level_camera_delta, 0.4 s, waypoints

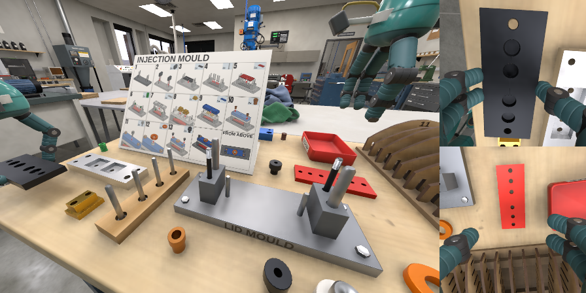R 245 51 256, 0 100 1, 38 -1 93, 70, tips 0 -44 145, 12 43 147, -12 43 147. L -364 154 230, -1 100 1, 35 0 94, 50, tips 0 31 145, 12 -36 147, -12 -36 146. Base. Head 2 27. Camera 1068, 0 45 89, 100 0 0

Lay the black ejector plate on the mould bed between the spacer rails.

R500501500500500500501t500500500i500500500m500500500 L550419493500500500485t500471489i500525494m500524495 B500500500
